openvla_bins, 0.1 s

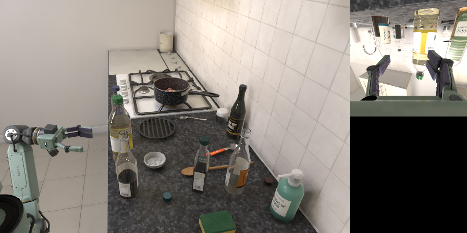R -330 87 892, 100 10 0, 5 -52 85, 87. Base. Camera 1581, 3 -85 -52

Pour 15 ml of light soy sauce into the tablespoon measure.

128 128 128 128 128 128 186 128 116 128
